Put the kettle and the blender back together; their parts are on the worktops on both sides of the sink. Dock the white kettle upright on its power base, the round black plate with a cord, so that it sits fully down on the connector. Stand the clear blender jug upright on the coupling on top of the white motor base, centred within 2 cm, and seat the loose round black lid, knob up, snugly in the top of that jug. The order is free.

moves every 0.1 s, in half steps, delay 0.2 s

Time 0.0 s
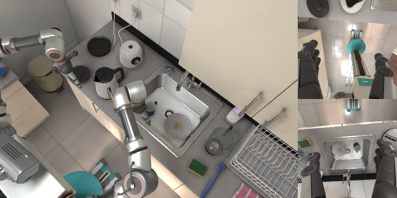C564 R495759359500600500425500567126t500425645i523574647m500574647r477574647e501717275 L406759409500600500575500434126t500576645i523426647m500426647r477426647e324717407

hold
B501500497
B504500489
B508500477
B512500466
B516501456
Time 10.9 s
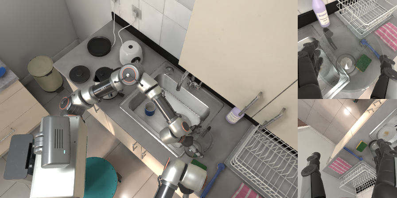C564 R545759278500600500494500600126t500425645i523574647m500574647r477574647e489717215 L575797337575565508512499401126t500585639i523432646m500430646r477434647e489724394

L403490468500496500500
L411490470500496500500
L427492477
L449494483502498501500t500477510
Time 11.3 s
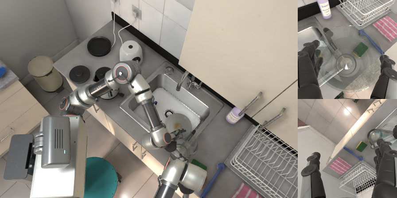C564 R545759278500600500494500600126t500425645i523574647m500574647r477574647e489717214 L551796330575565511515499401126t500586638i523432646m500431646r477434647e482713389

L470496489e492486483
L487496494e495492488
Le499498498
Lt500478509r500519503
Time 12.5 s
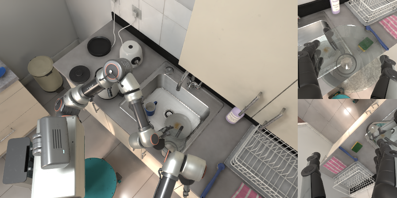C564 R545759288500600500486500599126t500425645i523574647m500574647r477574647e494717219 L539795337573566518524500403126t500586638i523432647m500431646r477435647e473710390

Lt500480509i500521503r500519503 B485490570
B485489573
B484490574
B483492573
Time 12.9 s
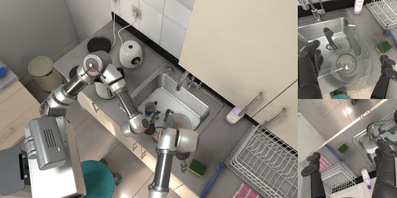C564 R540759313500600500466500594126t500425645i523574647m500574647r477574647e504717234 L525795360568566533544500410126t500586638i523433647m500431646r477435647e451710398

B483493570
B484494565
B486496558
B488497549
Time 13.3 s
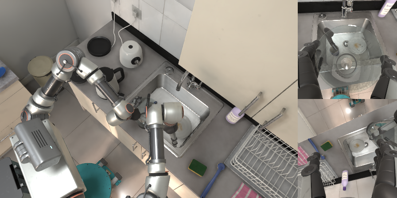C564 R528759340500600500446500584126t500425645i523574647m500574647r477574647e510717255 L502795382559566547562500422126t500586638i523433647m500432646r477435647e421710402

B491498539
B494499527
Lt500481509m500517504r500519503 B497500515
hold
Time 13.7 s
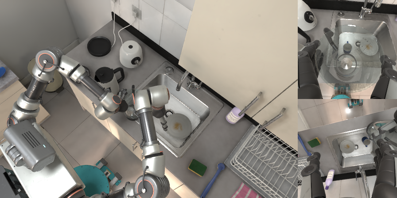C564 R516759356500600500434500576126t500425645i523574647m500574647r477574647e511717271 L484795394552566555573500432126t500586638i523433647m500432646r477435647e400710402

hold
hold
hold
hold
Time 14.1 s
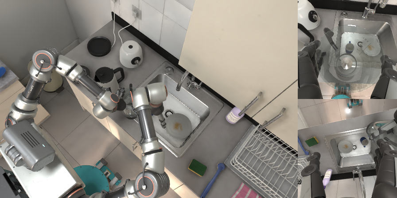C564 R515759358500600500433500574126t500425645i523574647m500574647r477574647e511717273 L483795395551566556574500433126t500587637i523433647m500432647r477435647e397710402

hold
L502488515
L509478536500502500500
L515468558
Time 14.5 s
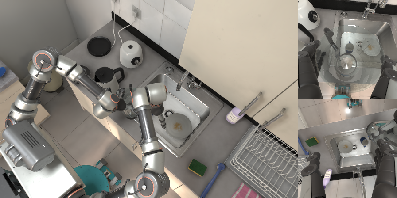C564 R515759358500600500433500574126t500425645i523574647m500574647r477574647e511717273 L483795397551566556574500433126t500587637i523433647m500432647r477435647e396711403

L520460576501504498500
L521454587501504498500
L522452590502504499500t500481509m500516503r500519503e466512532
L524450590502504499500e471514527
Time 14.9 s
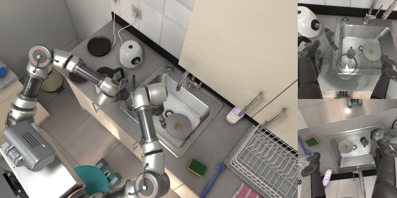C564 R515759358500600500433500574126t500425645i523574647m500574647r477574647e511717273 L487788410552566554572500431126t500587637i523433647m500432647r477436648e390712409

L524450590501506498500e475518528
L524450592e482522528
L522450591501504498500e489524524
L519452593501504498500e494526521
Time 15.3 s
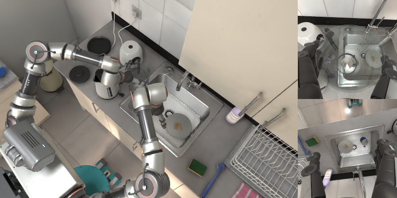C564 R515759358500600500433500574126t500425645i523574647m500574647r477574647e511717273 L493778431554566553570500429126t500588637i523434647m500432647r477436648e384716416

L517454594502504499500e498528520
L511458594e500530521
L499464598501502498500e498530522
L489472599e496530522
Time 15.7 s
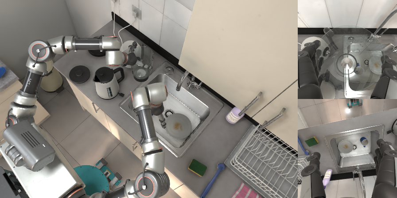C564 R515759358500600500433500574126t500425645i523574647m500574647r477574647e511717273 L498769453555566551568500427126t500588637i523434647m500432647r477436648e382722421

L477480602e496530522
L468486599503498497500
L461494595503496497500t500481509m500514503
L453500591502494499500
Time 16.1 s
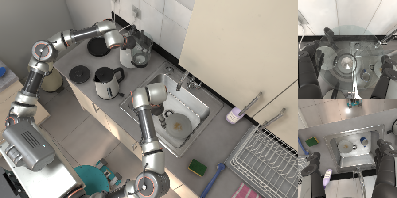C564 R515759358500600500433500574126t500425645i523574647m500574647r477574647e511717273 L495764476555566550567500426126t500588637i523434647m500432647r477436648e382730426

L448504587501494498500
L447506583501494498500
L454504574
L466502555502496501500
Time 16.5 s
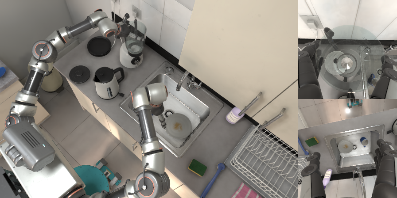C564 R515759358500600500433500574126t500425645i523574647m500574647r477574647e511717273 L485766497554566552570499429126t500588637i523434647m500432647r477436648e378737431

L476500533
L488494511
L496492501
L499494496
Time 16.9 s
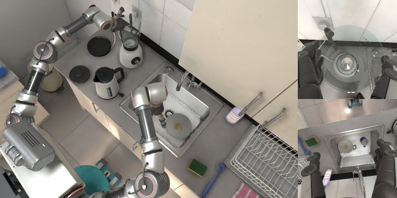C564 R515759358500600500433500574126t500425645i523574647m500574647r477574647e511717273 L478767508553566554572500430126t500588637i523434647m500432647r477436648e377742433

hold
hold
hold
L499492496501500498500
hold
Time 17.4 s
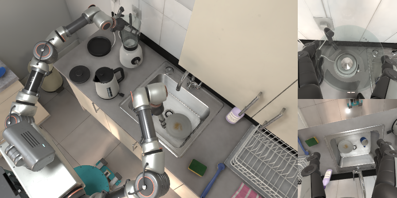C564 R515759358500600500433500574126t500425645i523574647m500574647r477574647e511717273 L478767508553566554572500430126t500588637i523434647m500432647r477436648e377742433

hold
hold
L499506498
L496516499
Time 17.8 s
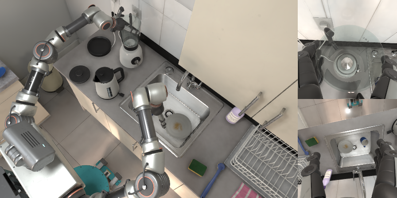C564 R515759358500600500433500574126t500425645i523574647m500574647r477574647e511717273 L478767508553565554572499430126t500588637i523434647m500432647r477436648e377742433

L496518499
L496514499
L499510498
L499508496
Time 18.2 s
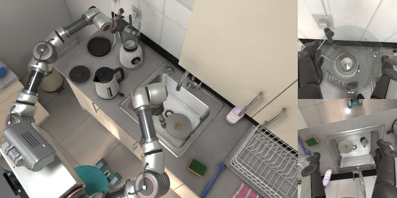C564 R515759358500600500433500574126t500425645i523574647m500574647r477574647e511717273 L478771508553565554572499430126t500588637i523434647m500432647r477436648e376744434

hold
L500506500t500486507i500515503m500510502r500514502
Lt500495503i500505501m500503501r500505501
Lt500501500i500499500m500499500r500499500
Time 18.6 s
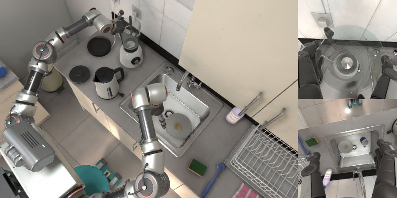C564 R515759357500600500433500574126t500425645i523574647m500574647r477574647e511717273 L477772508553565554572500430126t500588637i523434647m500432647r477436648e375744435

Li500498500m500498500r500498500
Lt500500501i500498500m500498500r500498500
Lt500500501i500498500m500498500r500498500
Lt500501500i500495500m500494499r500493499
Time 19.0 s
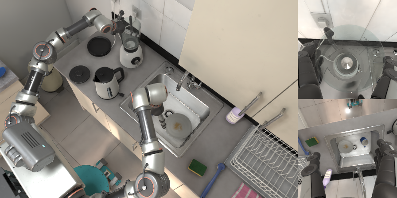C564 R515759357500600500433500574126t500425645i523574647m500574647r477574647e511717273 L478773508553565554572500430126t500592635i523431646m500430646r477434647e376744435

Lt500500499i500486495m500489496r500486495
Lt500502497i500483491m500486492r500482491
Lt500501498i500488493
Lt500499500r500492495
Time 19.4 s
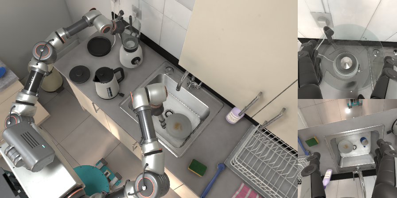C564 R514759357500600500433500574126t500425645i523574647m500574647r477574647e511717273 L477773508553565554572499430126t500593634i523422644m500422644r477424645e375744435

Lt500497502
Lt500496503
Lt500496503m500499500
Lt500497503
